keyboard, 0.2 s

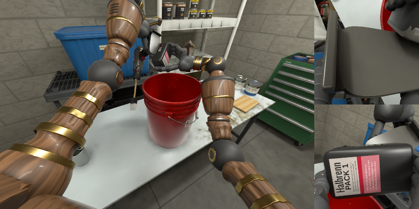R 29 185 589, -91 0 41, 36 -45 82, 116, tips 0 -64 148, 23 70 146, 0 69 145, -23 69 145. L -38 169 691, 26 90 34, -7 36 -93, 29, tips 0 24 143, 23 -6 141, 0 -23 145, -23 -30 147. Head 15 38. Camera 1411, 0 62 79, 100 0 0

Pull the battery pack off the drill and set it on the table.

R> d2 s2 x16 L> x15
